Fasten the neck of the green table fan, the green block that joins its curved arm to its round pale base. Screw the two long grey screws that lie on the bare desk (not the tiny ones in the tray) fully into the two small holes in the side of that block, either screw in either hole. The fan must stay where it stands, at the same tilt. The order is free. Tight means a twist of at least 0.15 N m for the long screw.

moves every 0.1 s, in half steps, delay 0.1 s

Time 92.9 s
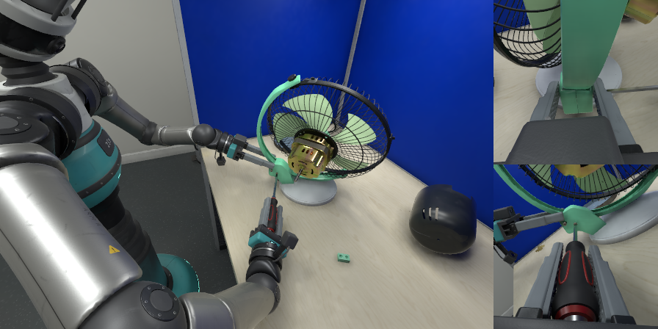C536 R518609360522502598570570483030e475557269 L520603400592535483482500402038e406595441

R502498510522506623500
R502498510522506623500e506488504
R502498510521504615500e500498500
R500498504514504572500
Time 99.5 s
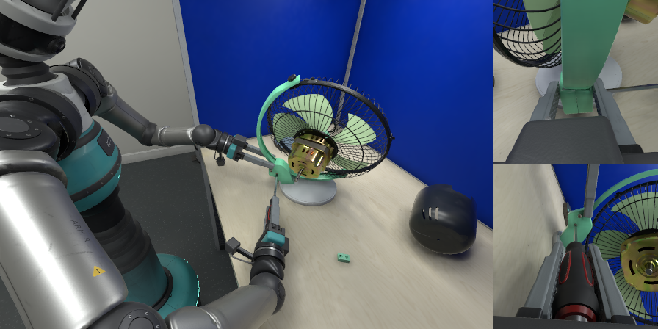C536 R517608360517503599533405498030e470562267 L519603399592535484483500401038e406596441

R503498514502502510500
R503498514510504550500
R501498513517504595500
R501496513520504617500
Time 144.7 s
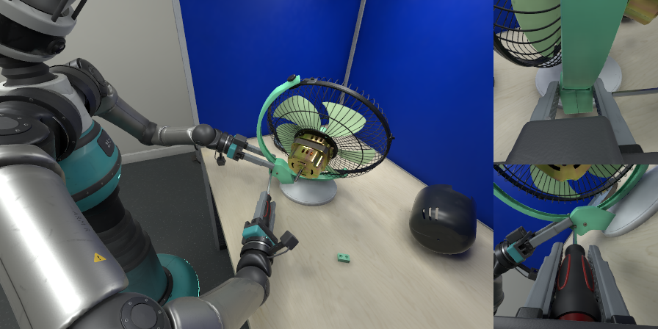C536 R515605361524501597554583486030e473556266 L520603399592535484482500402038e406595441

R501498513509502553500
R503498512518504601500
R500500511521504621500
R500500511521504615500
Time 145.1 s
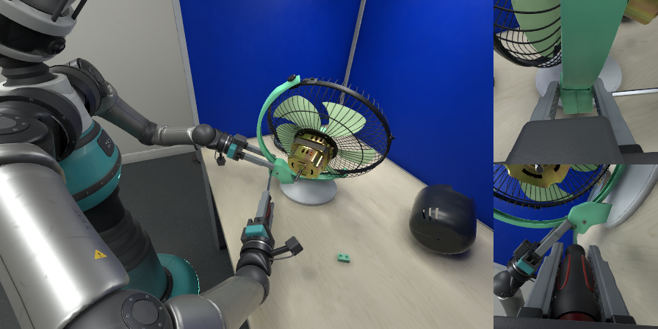C536 R515605361524503597522597491030e473554267 L520603399592535484482500402038e406595441

R500498511515504574500
R500496511506502530500
hold
hold
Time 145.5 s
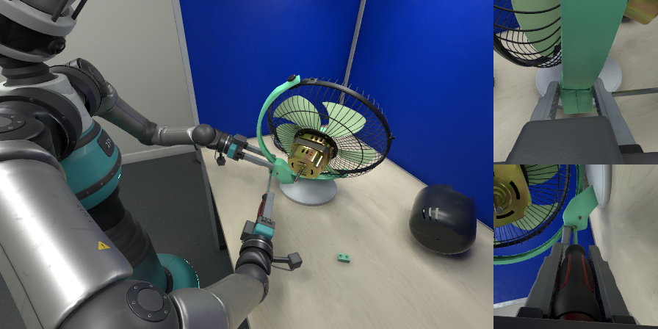C536 R515606361524506597470595502030e475552267 L520603399592535484482500402038e406595441

R500496504
R499496498501500493500
R498496496494498453500
R499496498486496408500
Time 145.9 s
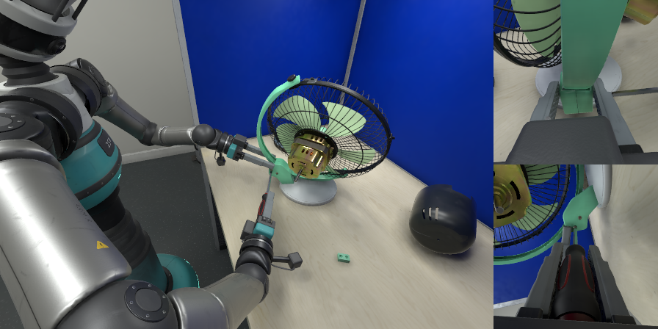C536 R515606361524506597472596501030e474552267 L520603399592535484483500402038e406596441

R498496501482496388500
R498496501482496382500
R498496501481496380500
R498496501479496381500
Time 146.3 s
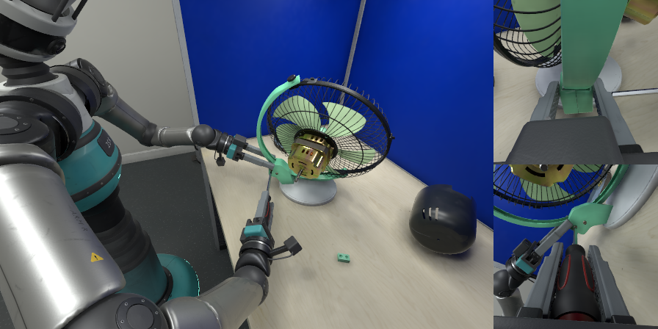C536 R515605361524502597545588487030e472555266 L519603399592535484483500401038e406596441

R498498501479496381500
R498500501480496383500
R498500501480498383500
R498500501479498381500
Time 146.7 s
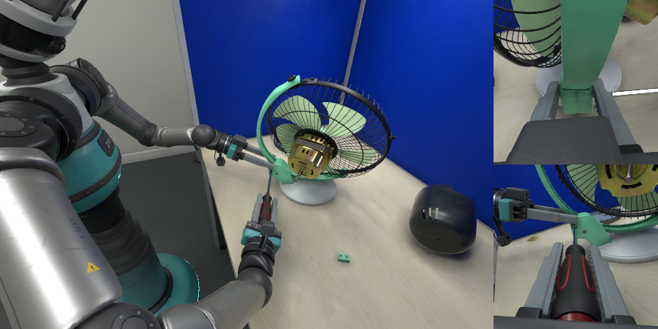C536 R514604361520500598596518480030e470559265 L519603399592535484483500401038e406596441

R500500500479498381500
R500502500479498381500
R500502500479498381500e494502496
R503502501481498391500
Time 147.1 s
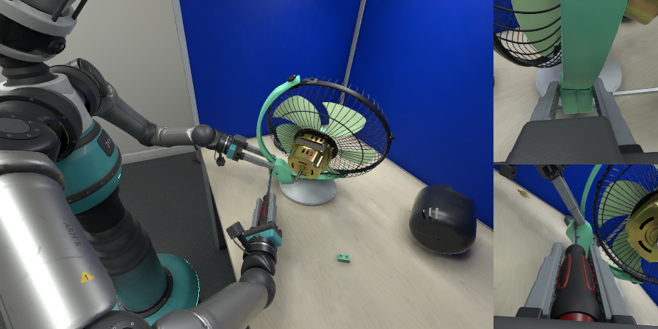C536 R513605361517501599575435488030e469561264 L519603399592535484483500401038e406596441

R503500503489500431500e503496501
R502500506
R503498512500502496500
R504498516501502508500
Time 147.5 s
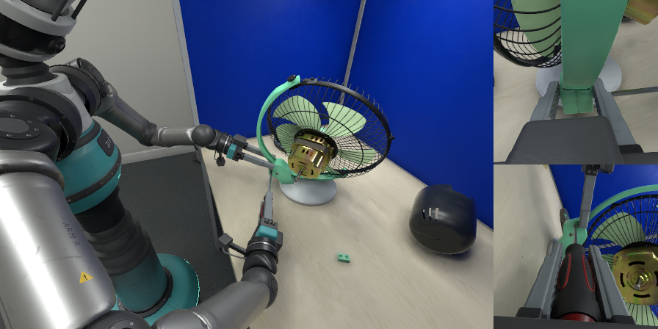C536 R514605361516503599531405498030e469560265 L519603399592535484483500401038e406596441

R502496516510502552500
R500494515518504596500
R501492513522504616500
R501492513524504622500
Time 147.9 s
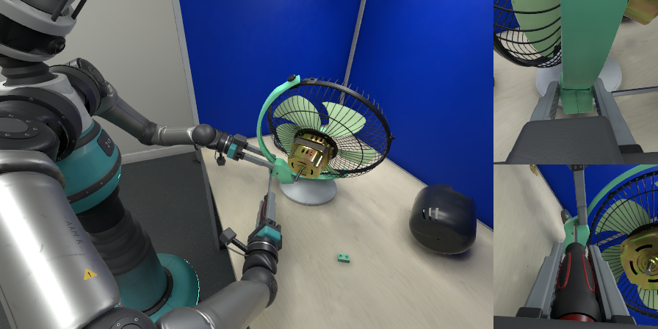C536 R514605361517502598561421491030e470560265 L520603399592535483482500402038e406595441

R503494512526504621500
R503494512526504621500
R505492511524506622500
R505494511525506624500
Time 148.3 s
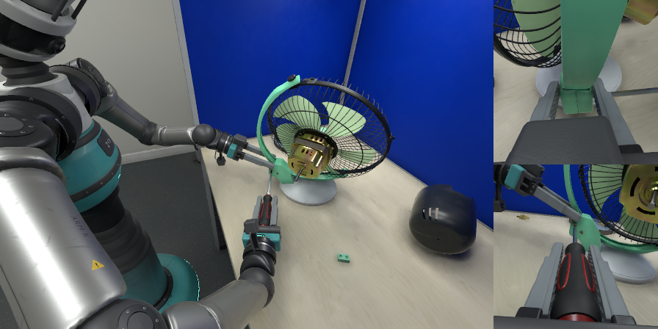C536 R514605361520500598598498480030e472558266 L520603399592535483482500402038e406595441

R505496511525506624500
R503498512522506623500
R503498512522506623500
R503500512522504623500
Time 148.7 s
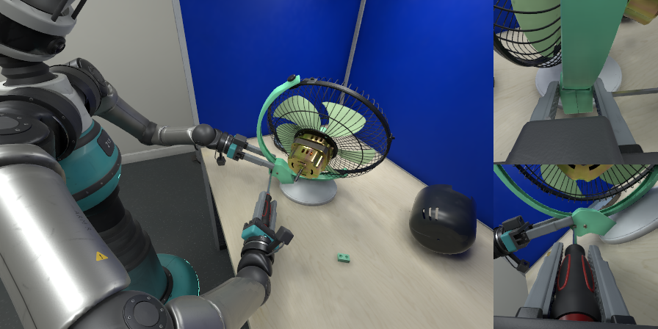C536 R515605361523501597562577484030e473555267 L520603399592535483482500402038e406595441

R503500512522504623500
R500498511521504615500
R497498503513504575500
R497496497505502522500e502490499
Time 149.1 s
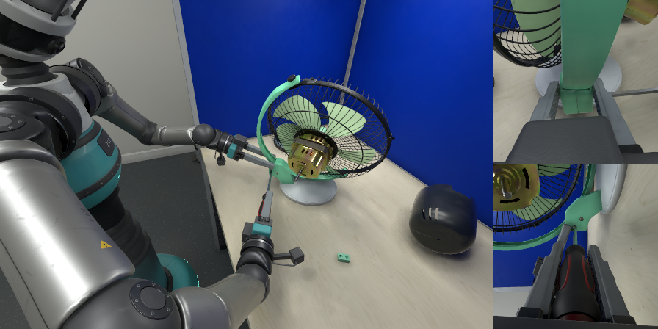C536 R515606361524505597481598500030e475552268 L520603399592535483482500402038e406595441

R498496496494498459500
R499494498486496408500
R500494500483496386500
R498496501482496382500
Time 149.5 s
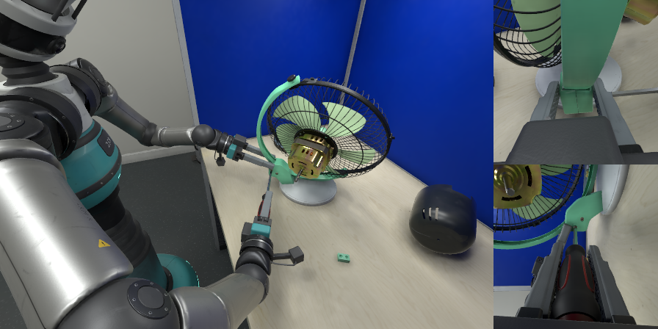C536 R515605361525505597503600495030e474552267 L519603399592535484483500401038e406596441

R498496501482496382500
R498496501482496382500
R498498501479496381500e495508498
R498498501479498381500
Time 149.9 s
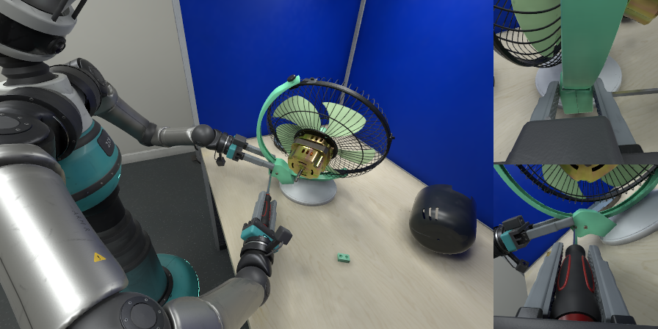C536 R514604361522500598584550481030e472556266 L519603399592535484483500401038e406596441

R498500501479498381500
R500500500480498383500
R500502500479498381500
R500502500480498389500
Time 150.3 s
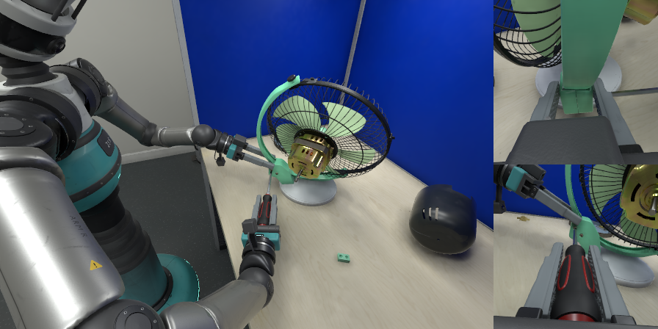C536 R514604361519499598595474482030e471558266 L519603399592535484483500401038e406596441

R502502499486500430500
hold
hold
hold
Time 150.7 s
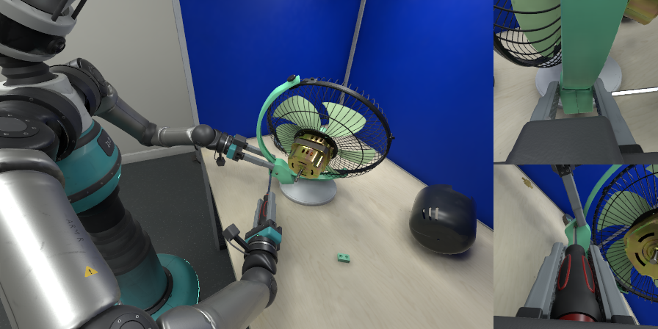C536 R513605361516501599569428490030e470559265 L519603399592535484483500401038e406596441

R502500499493502451500
R500500500484500409500
R502500499489500431500
hold
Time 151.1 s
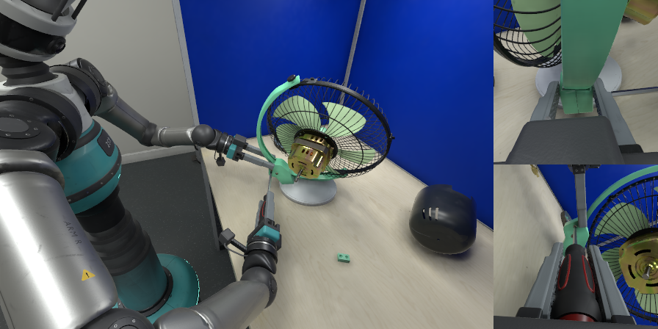C536 R513605361516503599542409496030e469560265 L519603399592535484483500401038e406596441

R503500501500502496500
R501498502
hold
hold
